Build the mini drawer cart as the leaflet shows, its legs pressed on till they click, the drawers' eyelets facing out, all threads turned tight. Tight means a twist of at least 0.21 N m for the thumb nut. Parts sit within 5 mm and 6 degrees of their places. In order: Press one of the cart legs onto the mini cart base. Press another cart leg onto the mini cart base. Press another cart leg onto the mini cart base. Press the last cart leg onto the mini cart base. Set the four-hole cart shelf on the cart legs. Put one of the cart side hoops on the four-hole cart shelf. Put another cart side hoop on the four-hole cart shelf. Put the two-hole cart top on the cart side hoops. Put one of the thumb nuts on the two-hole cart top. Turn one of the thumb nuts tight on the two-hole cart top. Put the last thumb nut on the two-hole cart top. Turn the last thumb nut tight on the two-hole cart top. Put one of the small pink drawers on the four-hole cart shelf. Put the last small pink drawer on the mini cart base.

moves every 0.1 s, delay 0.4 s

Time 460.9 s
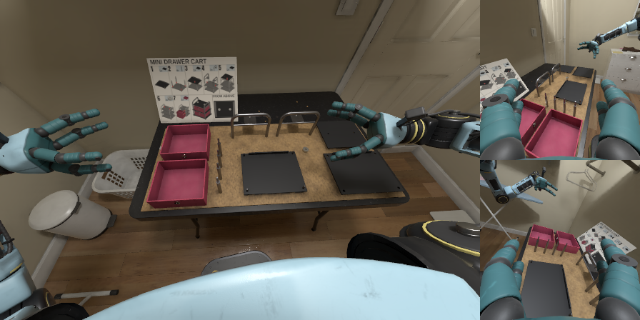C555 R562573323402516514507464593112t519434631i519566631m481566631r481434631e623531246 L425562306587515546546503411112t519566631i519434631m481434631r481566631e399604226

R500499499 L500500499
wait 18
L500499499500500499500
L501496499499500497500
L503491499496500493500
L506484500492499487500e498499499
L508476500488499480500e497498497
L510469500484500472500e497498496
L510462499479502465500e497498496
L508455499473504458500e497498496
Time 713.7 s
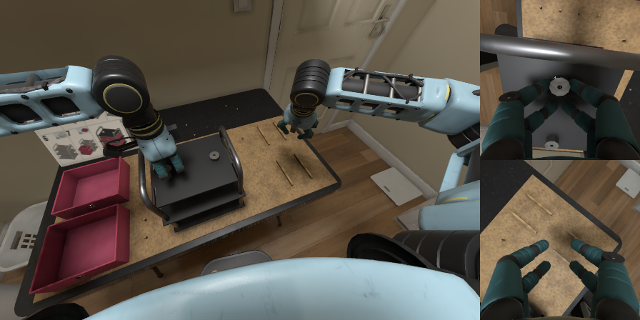C555 R546593346520591537588500452030t518477631i519523631m481523631r481477631e605543295 L456588304500600500472500596023t519519631i519480631m481487629r481512629e390531265

L500500498500508500500t500496499i500506498m500502499r500498499
Lt500494498i500509497m500505498r500495498
Lt500495499i500507498m500503499r500497499
Lt500497499i500506499m500501500r500499500
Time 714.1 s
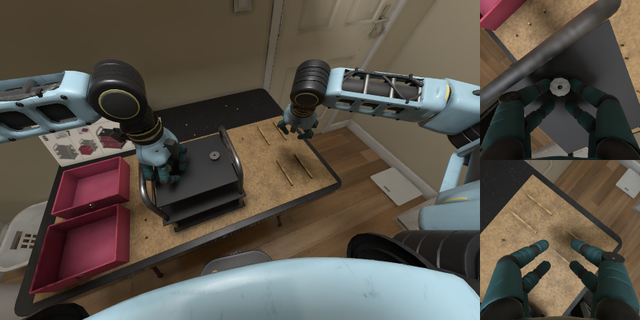C555 R546593346520591537588500452030t518477631i519523631m481523631r481477631e605543295 L456588302500600500529500596023t519519631i519480631m481483630r481516630e390532264

L500499499500499500500i500504499
L500499500500490500500t500499499i500502499
L500500502500479500500t500501500i500499500m500499500r500501500
L500500505500459500500t500503500i500497500m500497500r500503500
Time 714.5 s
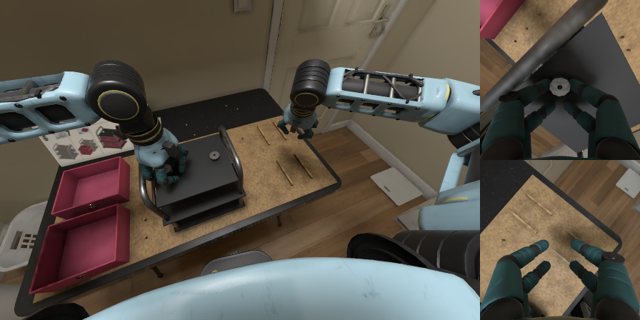C555 R546593346520591537588500452030t518477631i519523631m481523631r481477631e605543295 L456588301500600500533500594022t519519631i519481631m481486629r481513629e390532264

L500500508500443500500t500505500i500495500m500495500r500505500e503494502
L498499510500430500500r500505500e503492501
L496499510500425500500t500502500e503491500
L494499509500423500500m500497500r500504500e501492498
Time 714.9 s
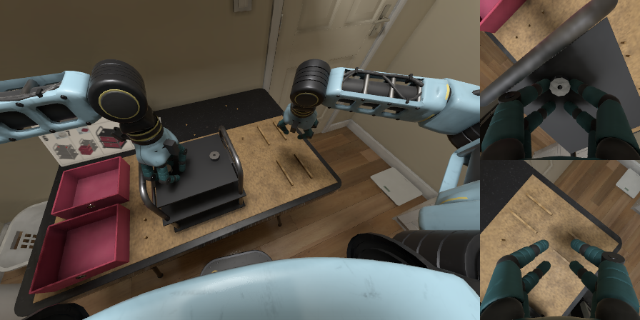C555 R546593346520591537588500452030t518477631i519523631m481523631r481477631e605543295 L456588302500600500515500599025t519521631i519479631m481485629r481514630e390532264

L492500508500426500500m500496501r500504501e501492497
L493500505501445500500m500496501r500504501e500495497
R500499499 Lm500496501r500504501
hold
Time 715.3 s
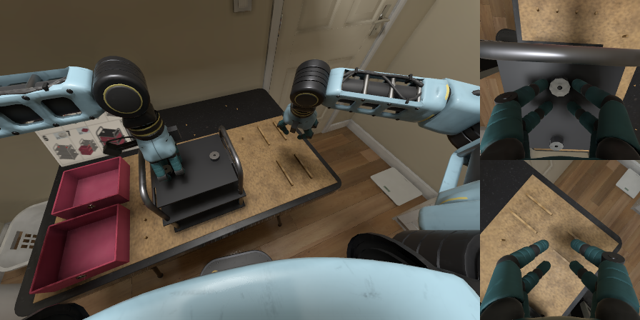C555 R546594346520591537588500452030t518477631i519523631m481523631r481477631e605543295 L456588306500600500442500581033t519524631i519475631m481481629r481519630e391529264

L500499500500496500500
L500500499t499501500
hold
Lt500495500i500505500m500504500r500496500
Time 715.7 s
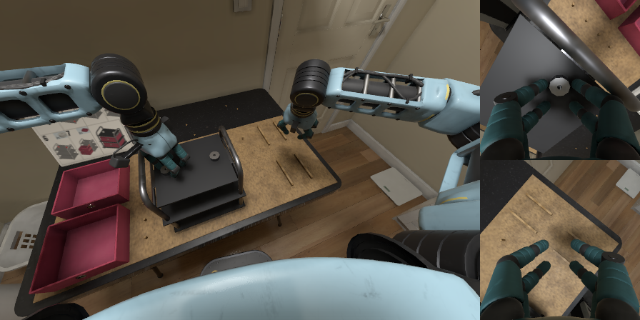C555 R546593346520591537588500452030t518477631i519523631m481523631r481477631e605543295 L454588307500600500411500546033t519524631i519475631m481477630r481523631e391528264

Lt500495500
Li500505500
Lt500499500i500502500m500501500r500499500
Lt500496499i500507498m500506499r500494499
Lt500491497i500514495m500513496r500487496
